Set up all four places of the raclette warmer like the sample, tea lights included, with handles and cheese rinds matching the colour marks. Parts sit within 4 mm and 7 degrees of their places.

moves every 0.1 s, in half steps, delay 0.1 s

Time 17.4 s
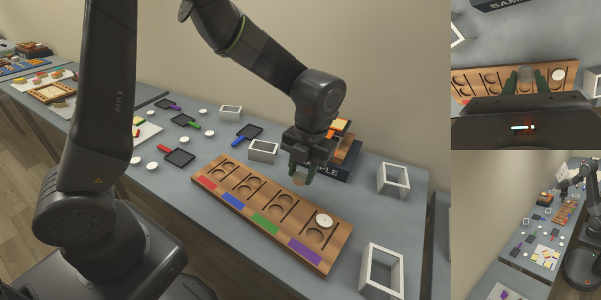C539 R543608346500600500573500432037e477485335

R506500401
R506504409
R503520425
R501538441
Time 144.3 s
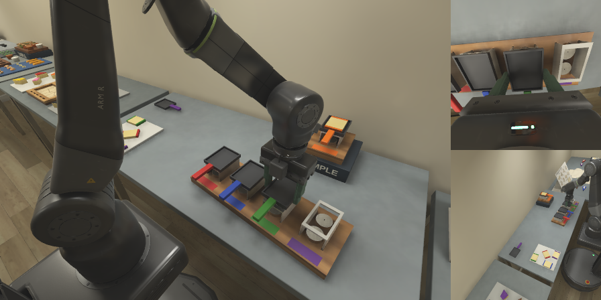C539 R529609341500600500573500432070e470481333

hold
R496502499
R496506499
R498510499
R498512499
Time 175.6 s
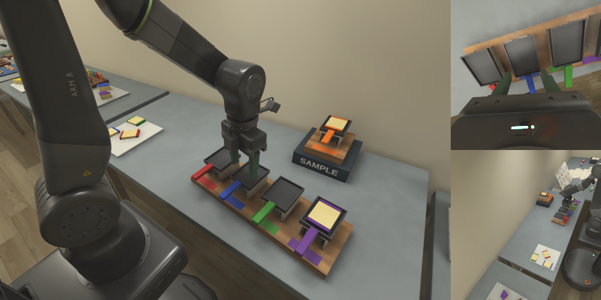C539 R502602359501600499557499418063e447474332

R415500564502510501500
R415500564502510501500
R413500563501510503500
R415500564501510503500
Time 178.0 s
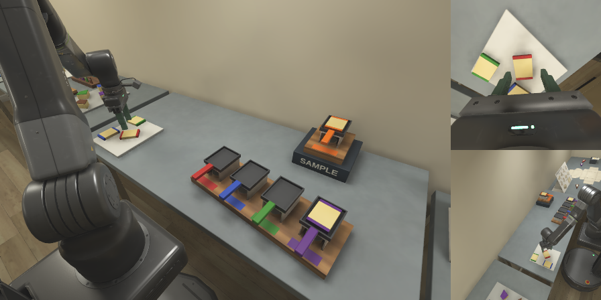C539 R396615437501600499515499401063e405491372

R495526502
R498512499
hold
hold
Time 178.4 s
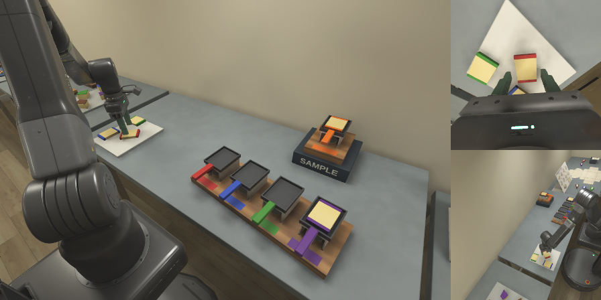C539 R395619438501600500515499401063e404492375

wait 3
R504500495
R506500496
hold
R501498498
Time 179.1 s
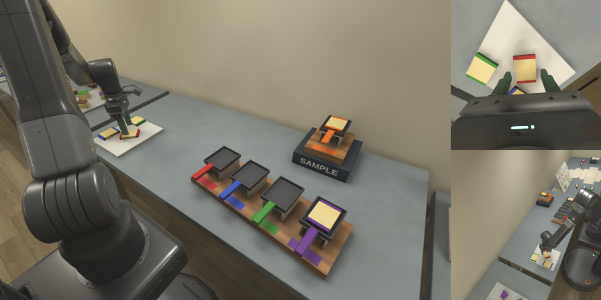C539 R396619437501600500515500401063e404492375

hold
hold
R501506498
R501516498502502501500
R501522498
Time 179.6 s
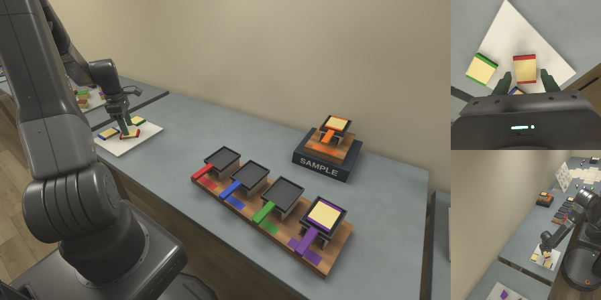C539 R396621437500600500515500401063e404493376

R501522498499500502497
R501516498499500502496
R500508500
R501502498500500500497
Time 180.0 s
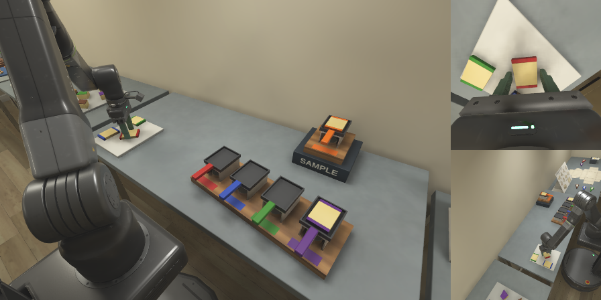C539 R396624437500600500514500401059e403495378

R501500498
R501500498500500500497
hold
R501498498500500500497
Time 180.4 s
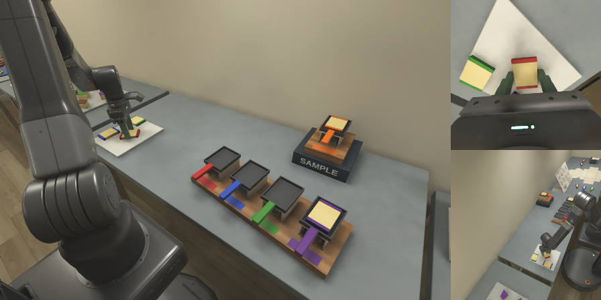C539 R396625437500600500514500401053e403495378

hold
R501498498502500501497
hold
hold
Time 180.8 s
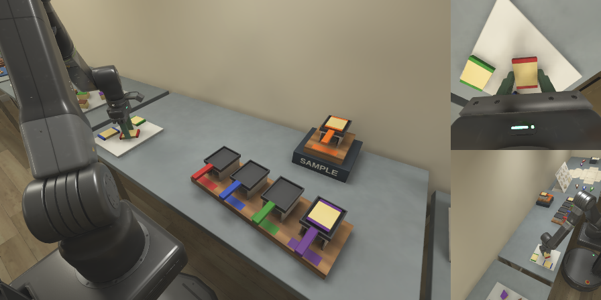C539 R396625437499600500514500401049e403495378

R506488496
R511474493500498500500
R522452484500494500500
R536432476500492500500
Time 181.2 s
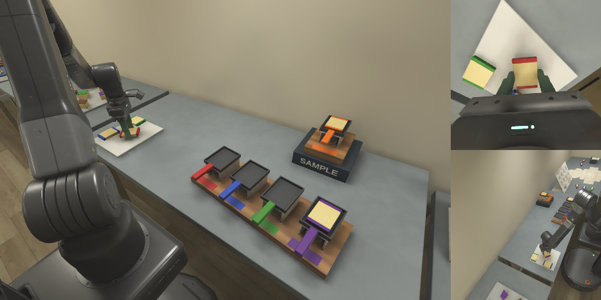C539 R398619436500600500517500401049e405491374

R554424466500490500500
R565428459500488500500
R570446456500486500500
R571466454501486498500
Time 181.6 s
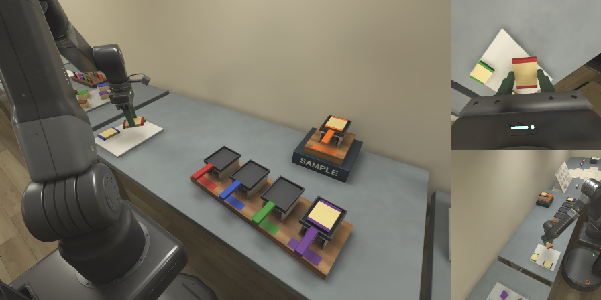C539 R412604428499600500525501403049e415482360

R571484454499486497500
R571494454498486499500
R572498455500486500500
R572498455500486500500
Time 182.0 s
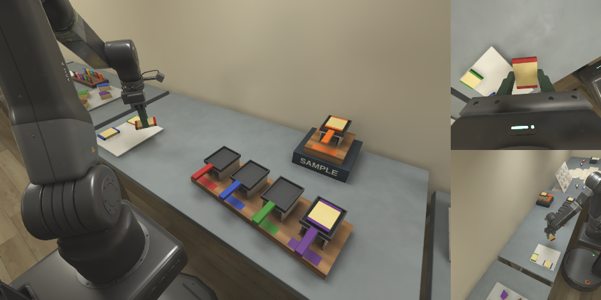C539 R427602418499600500536501407049e422478352

R571500454500486500500
R571500454500486500500
R571498454501486498500
R571498454501486498500
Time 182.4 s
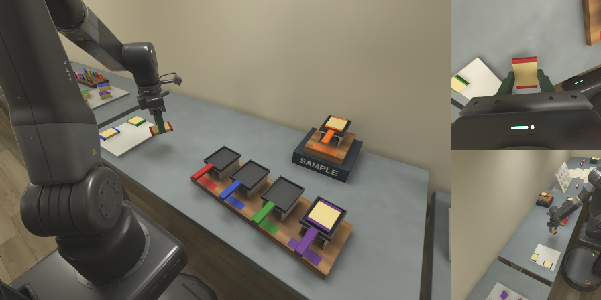C539 R441602409499600500545501411049e427476348

R571500454498486499500
R572500455498486499500
R572500455500486500500
R570498456501486498500
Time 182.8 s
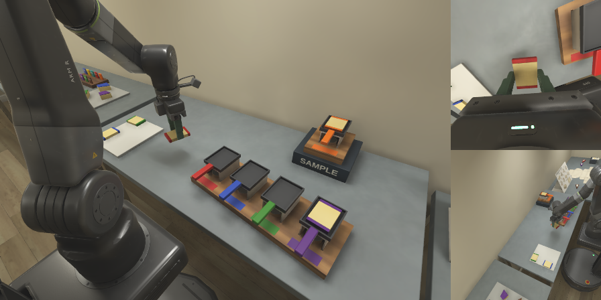C539 R459602398499600500556501417049e433475342

R570498456501486498500
R571500454498486499500
R571500454498486499500
R570498456500486500500
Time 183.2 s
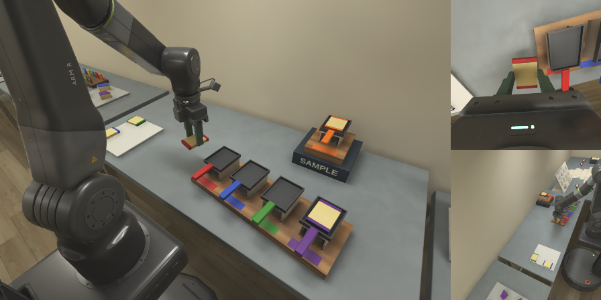C539 R475602388499600500564501423049e438474340

R567498458501486498500
R562500462499488497500
R549502468498490499500
R538504477500492500500
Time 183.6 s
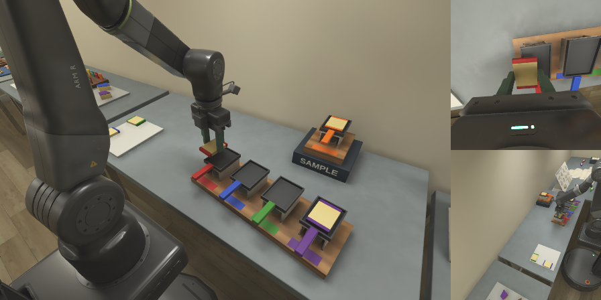C539 R488603380499600500571501430049e444475339

R524510485
R513516492499498497500
R506514496
R501508498
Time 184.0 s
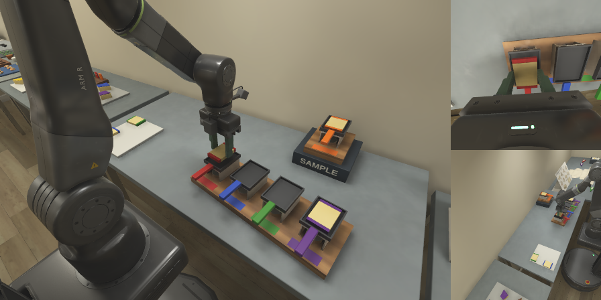C539 R492605378499600500573500432049e447476341

hold
hold
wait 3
R497500501
hold
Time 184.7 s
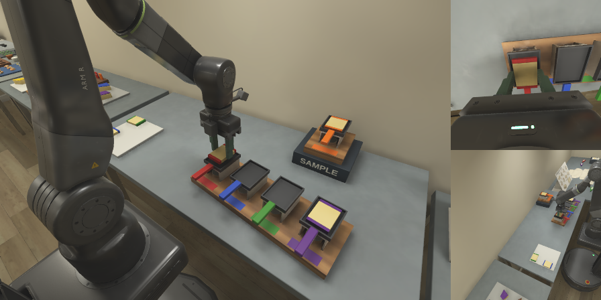C539 R492606378500600500573500432049e447476341

hold
hold
R499502497
R501508498
R500512500
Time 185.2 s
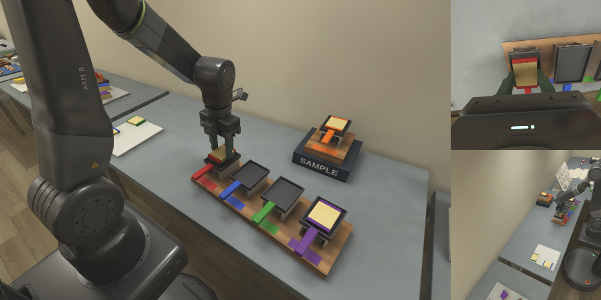C539 R492606378500600500573500432049e447476342

R500514500
R498510499
R498504499502500501513
hold
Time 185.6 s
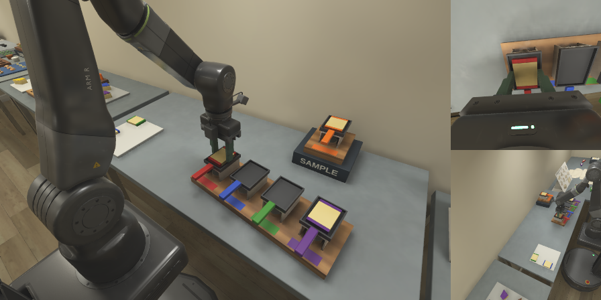C539 R492609378499600500573500432049e448477343

R501500498
hold
hold
hold
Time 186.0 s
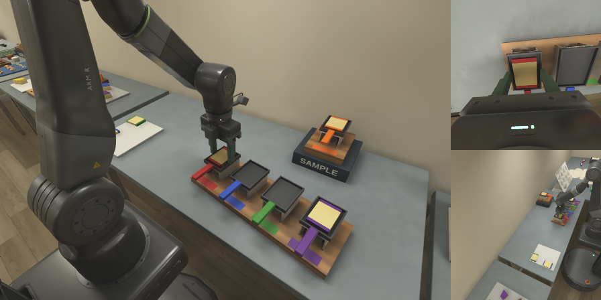C539 R492609378499600500573501432062e449477343

R495488502
R489478507500504500500
R474472521500510500500
R459472534500516500500
R441480549500524500500
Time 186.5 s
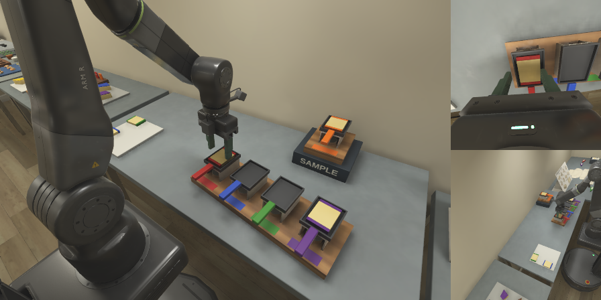C539 R488605381499600500569501428062e444475341

R429492560500530500500
R422498566500532500500
R422500568499532502500
R422500568499532502500
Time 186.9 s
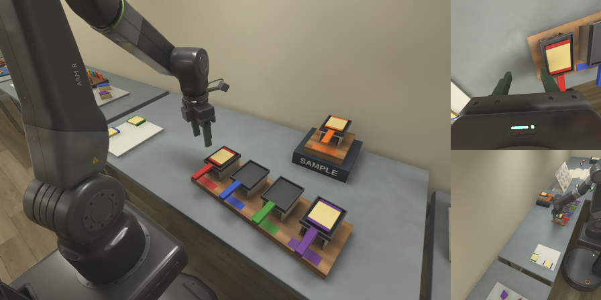C539 R472603395500600500551500414062e438475345

R420500568502532501500
R420500568502532501500
R420500568501534503500
R421500570501534503500
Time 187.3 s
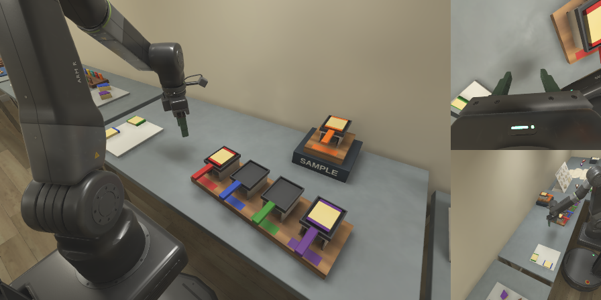C539 R455603410500600500529500404062e431477352

R421500570500532500500
R420500568500532500500
R420498566502532501500
R422498566502532501500
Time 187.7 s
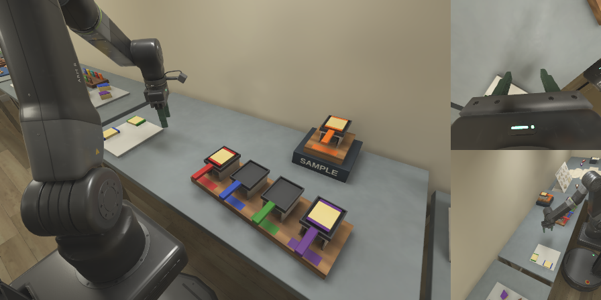C539 R439603424500600500507500400062e426480359

R422500568501534503500
R422500568501534503500
R422498566502532501500
R423498565500532500500
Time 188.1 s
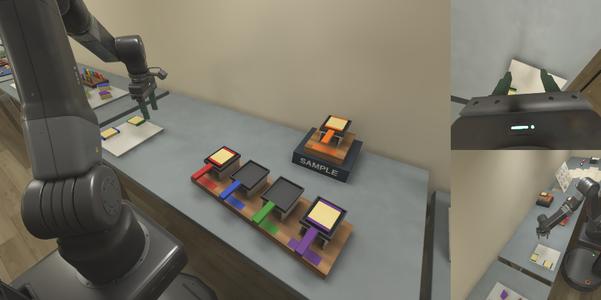C539 R419603442500600500478500402062e416487370

R425500565500532500500
R427508564502530501500
R432520557502528501500
R446540547501524503500
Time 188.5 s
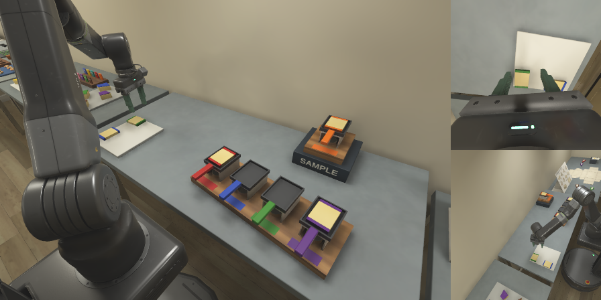C539 R404604455501600500458500409062e410493378

R459556534501518503500
R474554521500510500500
R485542512500506500500
R494524504
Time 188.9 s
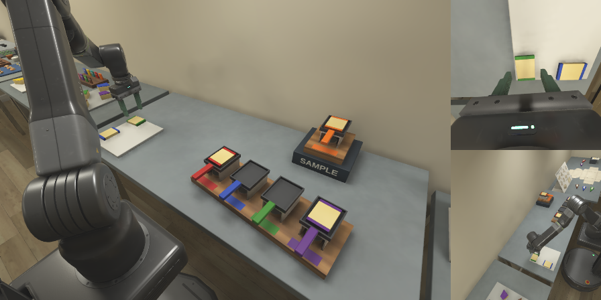C539 R394616464500600499445500417062e403504389

R499510497502500501500
R501502496
R501500498
hold
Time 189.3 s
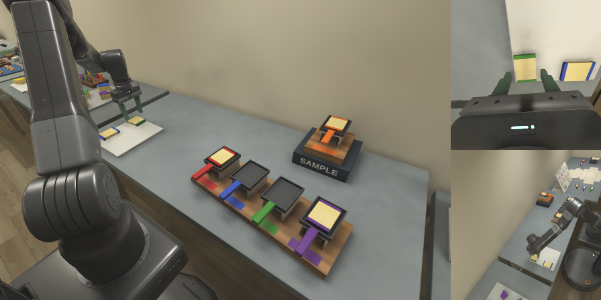C539 R393618464500600500444500417062e403505389

hold
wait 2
R501496496
R502496494
hold
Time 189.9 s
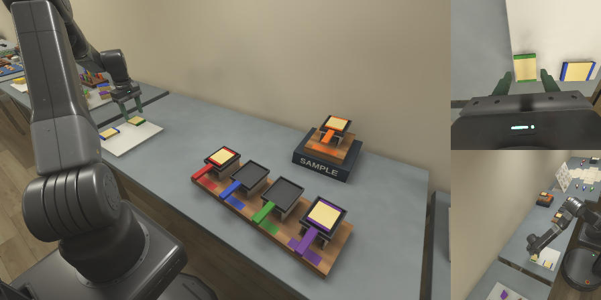C539 R394618464500600500444500417062e403505389

hold
hold
R501508498
R503518499
R503524499
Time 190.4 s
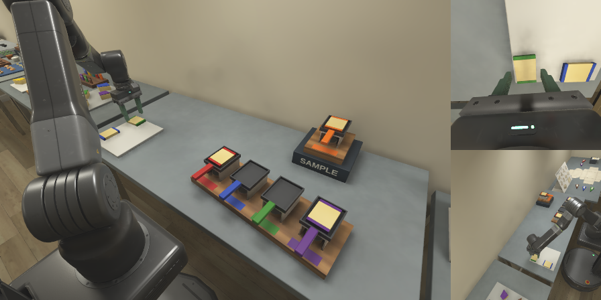C539 R394620464500600500444500417062e402506390

R501524498500500500497
R499516497500500500496
R499506497
R501500498
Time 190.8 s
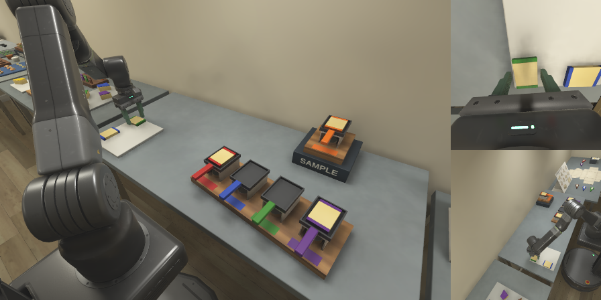C539 R394624464500600500444500417062e402508392

hold
R501498498500500500497
hold
R501498498502500501497
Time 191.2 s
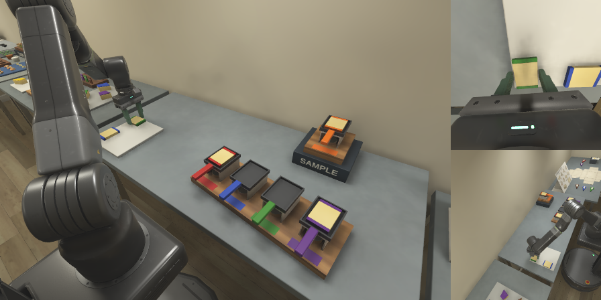C539 R394624464500600500444500417055e402508392

hold
R501498498500500500497
hold
R501498498500500500497
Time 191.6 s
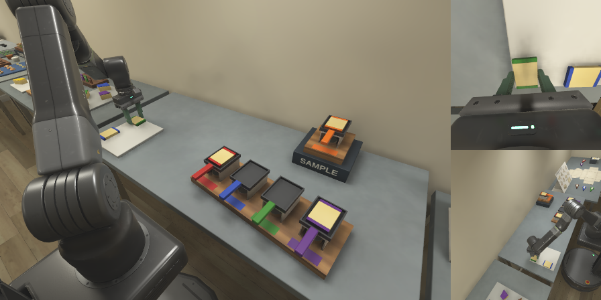C539 R394624464500600500444500417049e402508392

hold
R504488495
R508474490500498500500
R519452481500494500500
R531432471500490500500
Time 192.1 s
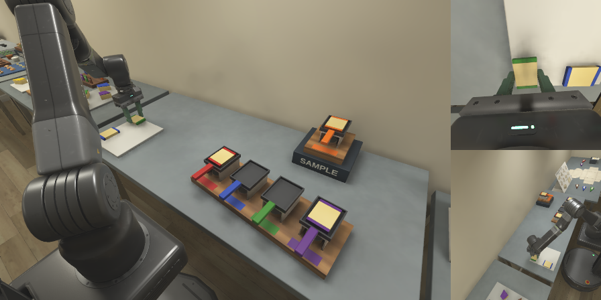C539 R395621463500600500445500416048e404504389

R544422458500488500500
R554424447500484500500
R559438444500482500500
R561456445500482500500
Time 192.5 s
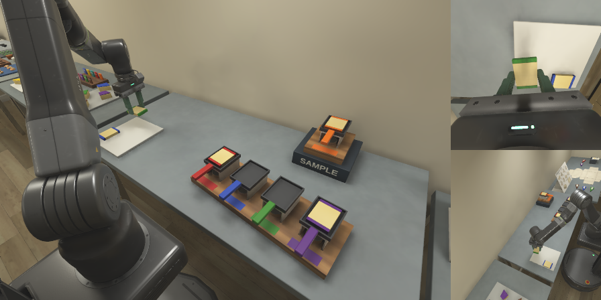C539 R404606455500600500453500412048e410494379

R561476445500482500500
R561490445500482500500
R562496443498482499500
R561498445499482497500
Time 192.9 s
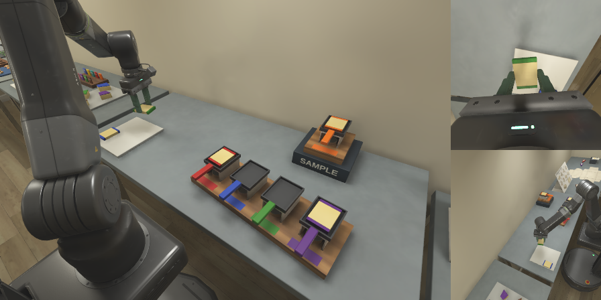C539 R417600443499600500466500406048e417486368

R559498444501484498500
R560498442500484500500
R562498443500482500500
R561500445500482500500
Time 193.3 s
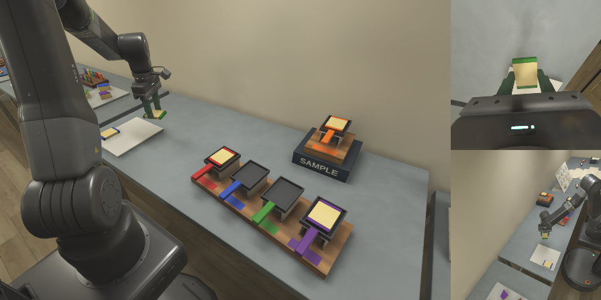C539 R431600431500600500479500402048e423481360

R561500445498482499500
R561498445500482500500
R561498445500482500500
R562498443499482497500
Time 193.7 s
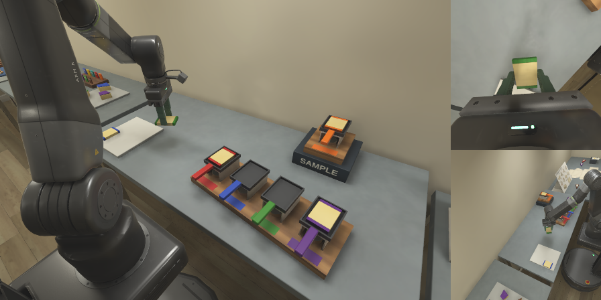C539 R444600419499600500493500400048e429478353

R561498445501482498500
R559500444500482500500
R559500444498484499500
R561498445498484499500
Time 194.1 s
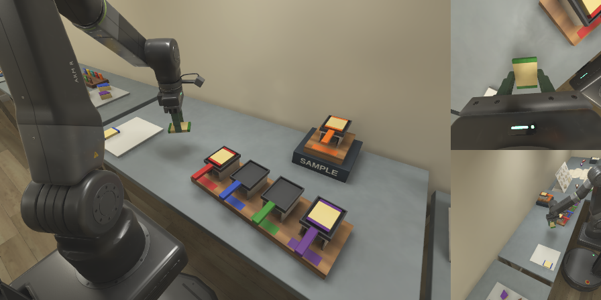C539 R460600405499600500509500400048e434475345

R561498445500482500500
R559500444501482498500
R561500447501482498500
R561498445500482500500
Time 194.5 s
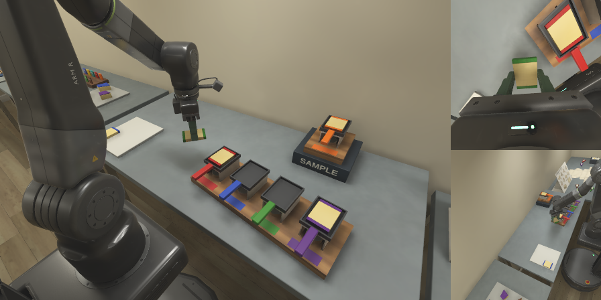C539 R472600394500600500521500402048e437474341

R559498444498482499500
R559498444499482497500
R561500447499482497500
R561500447500482500500
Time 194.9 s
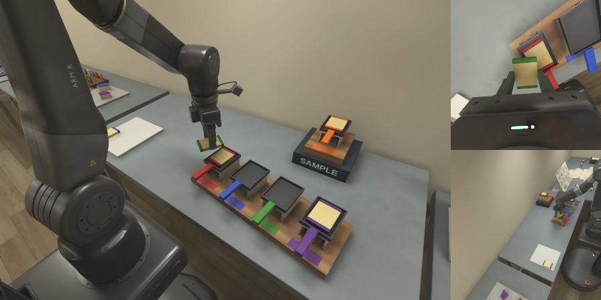C539 R487600381500600500536500407048e442474336

R559500446500482500500
R559500444498482499500
R561498445498482499500
R561498447499482497500
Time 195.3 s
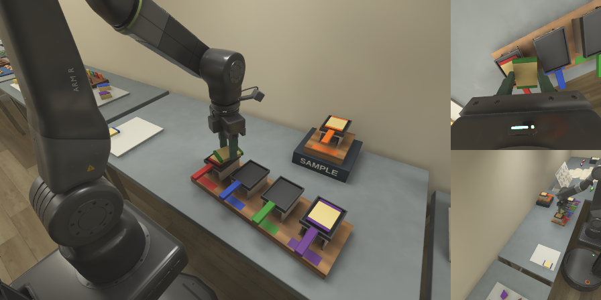C539 R500600369499600500549501413048e448474335

R559500446501482498500
R559500446500482500500
R561500447498484499500
R561498447499484497500
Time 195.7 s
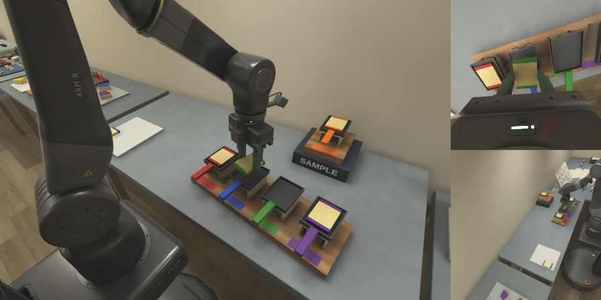C539 R512600358499600501559501419048e453475333

R555498449499482497500
R550500454500484500500
R541504461500488500500
R531510471498490499500
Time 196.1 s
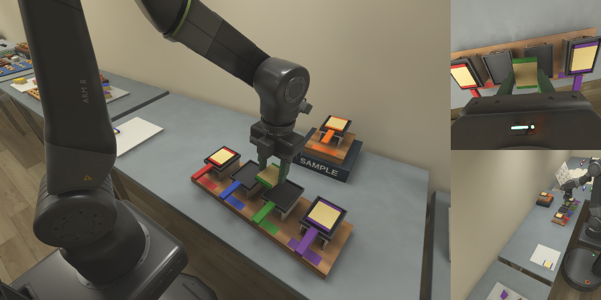C539 R526601346499600501570501428048e463478331

R521518482
R510524489501498498500
R502518494501498498500
R498508499
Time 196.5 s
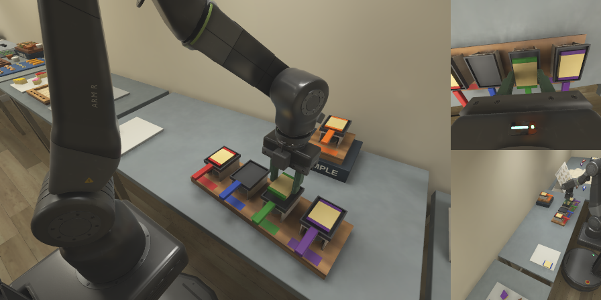C539 R531605342500600501572500431048e467480332

R497502501
hold
hold
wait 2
R495500502
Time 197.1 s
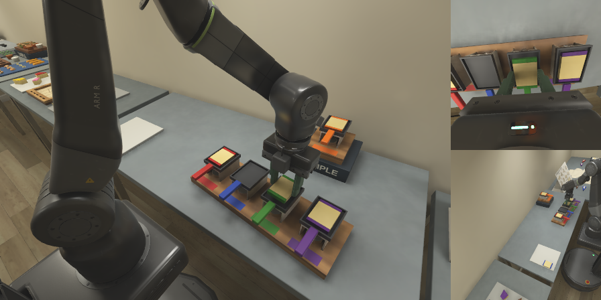C539 R531606342500600500573500431048e468480332

hold
hold
hold
R500502500
R500506500
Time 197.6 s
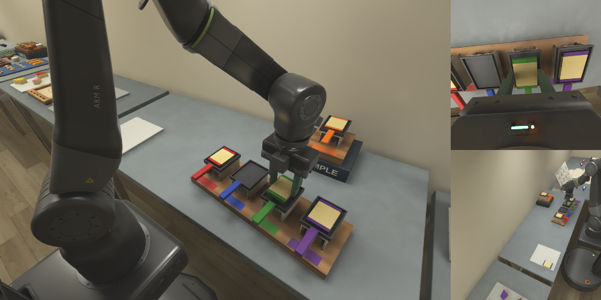C539 R530606342500600500573500431048e468480332

R497512501
R497514501
R498510499
R498504499500500500514
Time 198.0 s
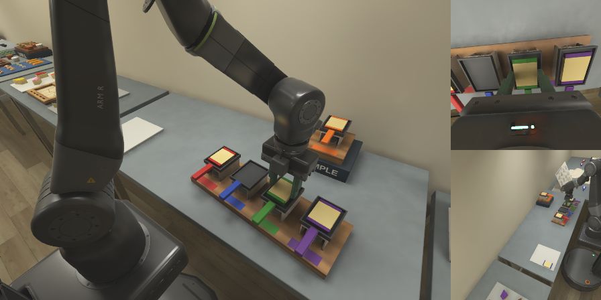C539 R530609343500600500573500431048e470481333

hold
hold
hold
hold
